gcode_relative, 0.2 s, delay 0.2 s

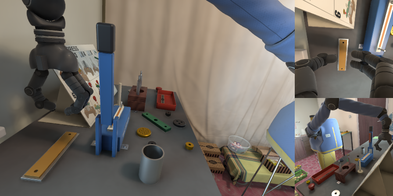R 833 161 109, -5 -2 -100, -97 -22 5, 35, tips 0 -29 159, 15 28 161, -15 28 161. Base. Camera 525 463 316, 21 -91 -36, -96 -27 12

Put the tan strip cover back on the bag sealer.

G91 G1 X-2.9 Y10.3 Z-24.5 A0.2 B-0.2 C0.2 S35.2
